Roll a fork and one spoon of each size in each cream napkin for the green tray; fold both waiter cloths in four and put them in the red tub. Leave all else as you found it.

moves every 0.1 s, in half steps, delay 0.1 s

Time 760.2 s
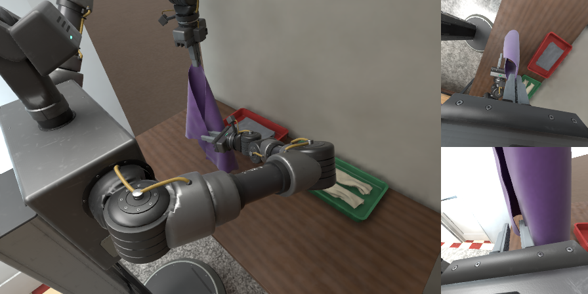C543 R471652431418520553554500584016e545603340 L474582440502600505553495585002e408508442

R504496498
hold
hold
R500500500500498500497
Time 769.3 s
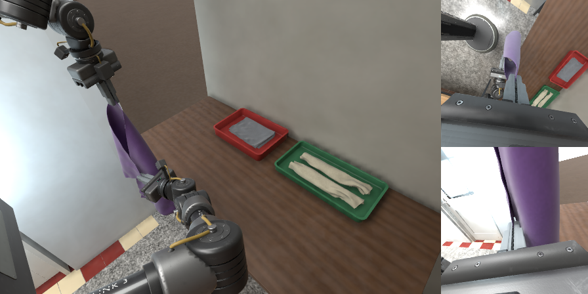C543 R416651380417521552553500585002e491602290 L418582390502600505552495585002e353508392

hold
hold
hold
hold
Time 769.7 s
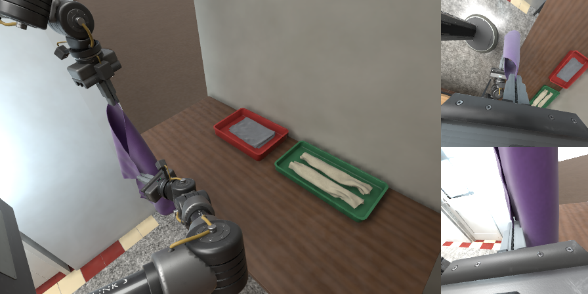C543 R416651380417521552553500585002e491602290 L418582390502600505552495585002e353508392

hold
hold
hold
hold
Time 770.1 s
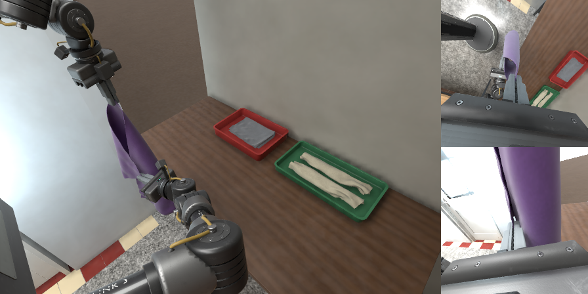C543 R416651380417521552553500585002e491602290 L418582390502600505552495585002e353508392

hold
hold
R502500498 L500502500498496500500
R506502496500502500500 L500506500496492498500
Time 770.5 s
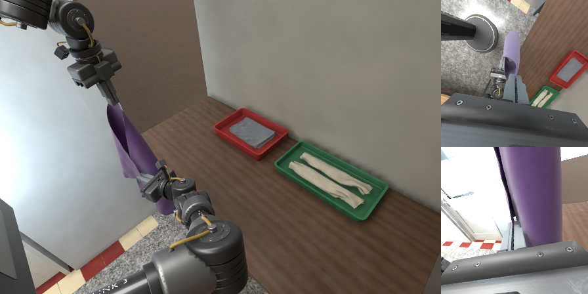C543 R416651380417521552553500585002e491602290 L418582390502600505552495585002e353508392

R513504491500504500500 L502510500492486497500
R519508489500506500500 L502514500490480495500
R523508486500508502500 L502518502488476495500
R525510486500508502500 L502520502488474495500
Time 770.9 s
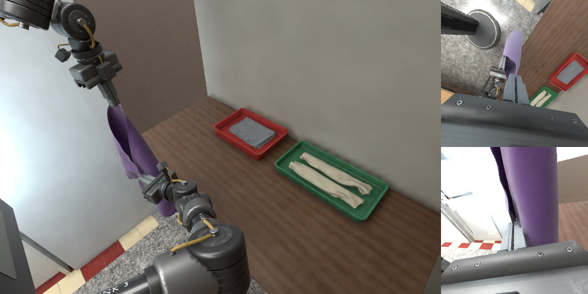C543 R418651379418521553555500584002e492602288 L419583390503600502547497588002e352510395

R525508484500508502500 L504520500486474495500
R525508484502508500500 L504520500486474495500
R525508484502508500500 L502522500485474493500
R525510484500508498500 L502522502487474493500
